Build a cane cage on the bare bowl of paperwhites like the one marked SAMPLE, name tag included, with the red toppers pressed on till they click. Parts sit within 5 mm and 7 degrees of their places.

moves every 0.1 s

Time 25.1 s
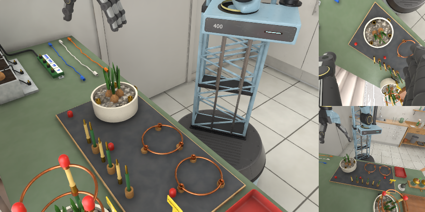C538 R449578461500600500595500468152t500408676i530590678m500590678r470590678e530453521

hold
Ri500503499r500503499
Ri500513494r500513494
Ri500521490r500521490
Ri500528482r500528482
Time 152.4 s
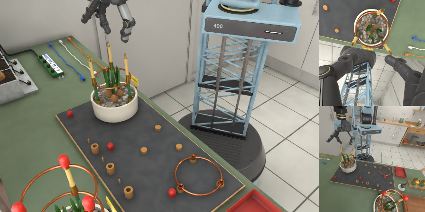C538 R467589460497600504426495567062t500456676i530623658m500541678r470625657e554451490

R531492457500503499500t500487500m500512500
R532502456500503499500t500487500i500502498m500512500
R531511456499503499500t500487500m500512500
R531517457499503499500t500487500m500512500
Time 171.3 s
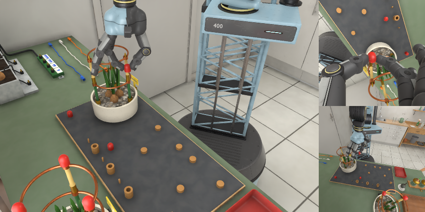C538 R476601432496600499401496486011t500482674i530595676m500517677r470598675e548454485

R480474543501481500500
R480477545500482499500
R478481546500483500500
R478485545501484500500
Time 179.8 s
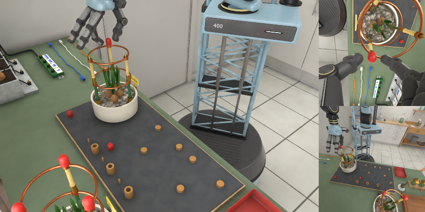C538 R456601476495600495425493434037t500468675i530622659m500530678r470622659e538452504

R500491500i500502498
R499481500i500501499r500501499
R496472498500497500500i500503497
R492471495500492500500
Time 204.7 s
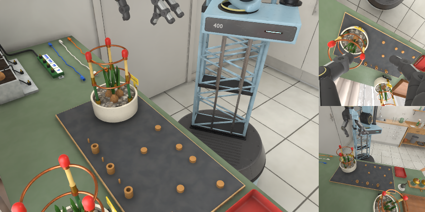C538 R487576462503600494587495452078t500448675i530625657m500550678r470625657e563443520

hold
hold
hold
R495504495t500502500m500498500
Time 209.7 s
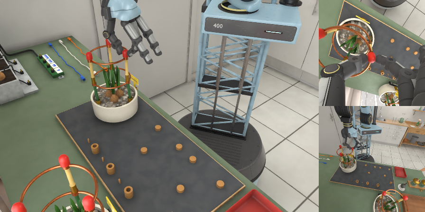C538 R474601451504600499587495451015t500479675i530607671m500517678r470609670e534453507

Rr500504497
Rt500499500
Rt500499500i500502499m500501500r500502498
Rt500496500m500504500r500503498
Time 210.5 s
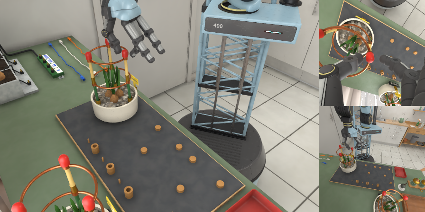C538 R474601451504600498587495451036t500469676i530618663m500528678r470614666e535452507

R500497500t500498500i500508493m500503500r500506495
R500488500t500495500m500505500r500506495
R501477501t500492500m500508500r500505496
R503468502t500489500i500503497m500511500r500505496
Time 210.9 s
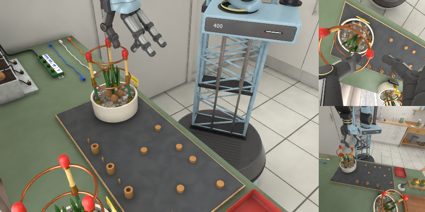C538 R474594452504600498587496452046t500464676i530622660m500534678r470618663e538451509

R507464506t500488500m500512500r500505496
R515466511t500488500i500504496m500512500r500505495
R520472516t500488500m500511500
R522478517i500504496r500504496
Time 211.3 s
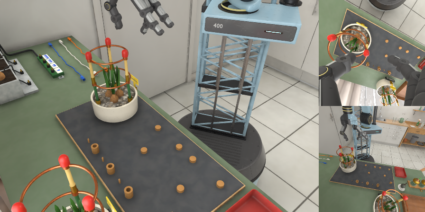C538 R481581457504600498587496451073t500451676i530622660m500548678r470620661e551446515

R521483516
R517487514r500505496
R514490511500500499500r500505496
R507495506
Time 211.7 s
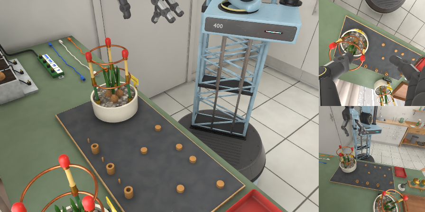C538 R487575462504600498587495452079t500448676i530622660m500550678r470624657e563443519

Rr500501499
Rr500501499
hold
hold
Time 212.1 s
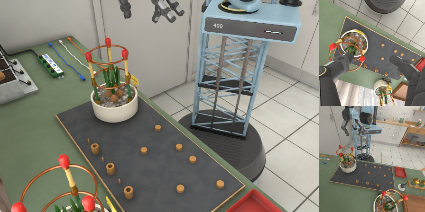C538 R487576462505600498587495452079t500448676i530622660m500550678r470623658e563443519

hold
hold
hold
hold
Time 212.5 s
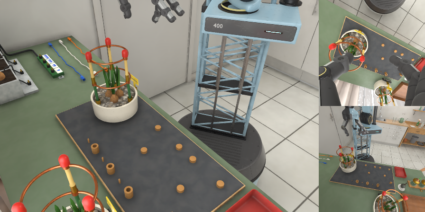C538 R487576462505600498587495452079t500448676i530622660m500550678r470623658e563443519

hold
hold
hold
hold
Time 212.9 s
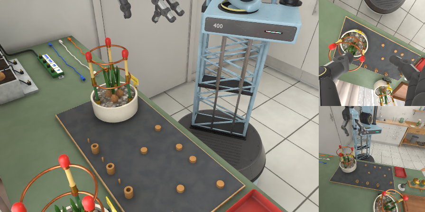C538 R487576462505600498587495452079t500448676i530622660m500550678r470623658e563443519

done
